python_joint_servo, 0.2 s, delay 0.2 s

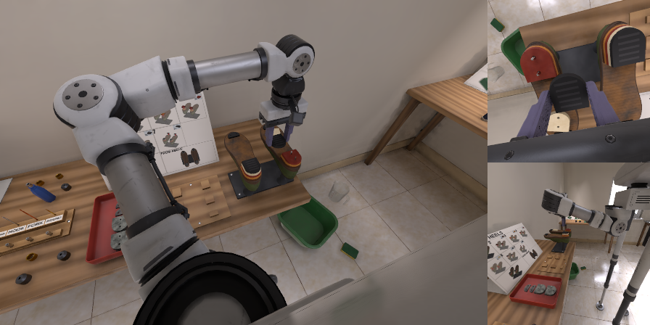R joints -22 109 80 111 68 92 89, 591 -264 229, 0 0 -100, 0 100 0, 46. Torso joints 601. Base. Camera 242 -27 609, 60 -23 -76, -35 -94 0
arm.servo_j([-0.386, 1.905, 1.392, 1.940, 1.193, 1.612, 1.549])
arm.gripper.move(0.046)
torso.move(0.601)
base.move(0.000, 0.000, 0.000)

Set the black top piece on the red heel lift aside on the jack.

arm.servo_j([-0.560, 1.847, 1.404, 1.935, 1.252, 1.630, 1.733])
arm.gripper.move(0.033)
